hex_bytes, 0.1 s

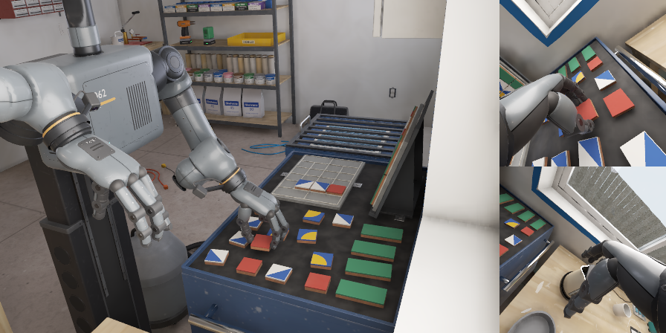R -204 326 545, 0 100 0, 90 1 -45, 96, tips 17 -13 122, 29 106 123, 6 107 125, -18 107 121. L -12 561 814, 2 100 0, -95 2 32, 40, tips 17 -18 123, 26 -75 125, 6 -75 124, -13 -40 62. Base. Camera 597, -3 42 91, 100 7 0

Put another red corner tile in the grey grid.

8008008008008008000008008008008008008008008008008008008007117D27AE82C7F481BBD38008008008008008008008008008008007F2800800800
